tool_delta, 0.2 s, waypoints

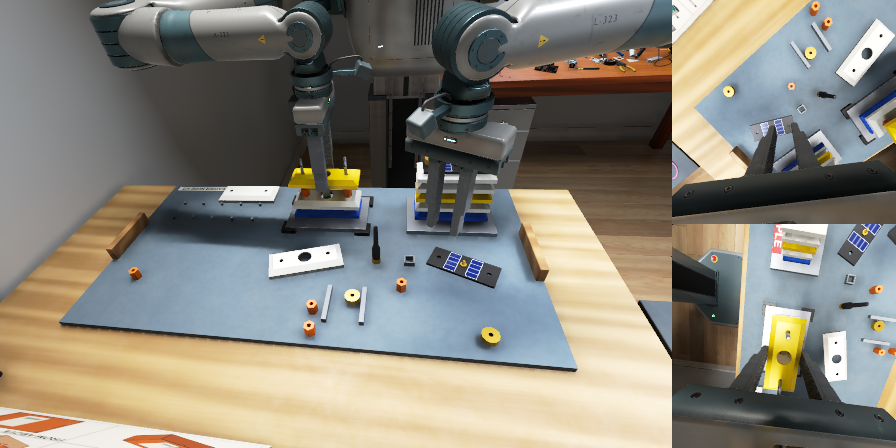R -56 370 593, 0 100 0, -15 0 -99, 57. L 140 365 421, -1 100 0, -78 0 63, 28. Base. Camera 1344, -6 64 76, 100 9 0

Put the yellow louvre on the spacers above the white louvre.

R500500525500500501489 L500500500501499499500 B500500500
